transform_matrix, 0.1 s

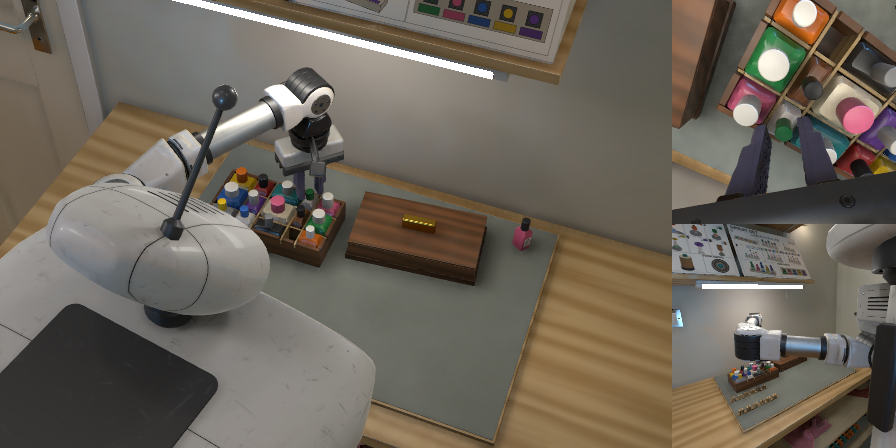R 754 203 91, 0 0 -100, -81 59 0, 25. Base. Camera -230 -414 1303, 58 33 -75, 51 -86 1
matrix: -0.589 -0.808 -0.003 0.754 -0.808 0.589 0.002 0.203 0.000 0.004 -1.000 0.091; gripper: 0.025
base: 0.000 0.000 0.000

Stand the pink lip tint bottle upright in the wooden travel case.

matrix: -0.603 -0.798 -0.003 0.758 -0.798 0.603 0.002 0.190 0.000 0.004 -1.000 0.109
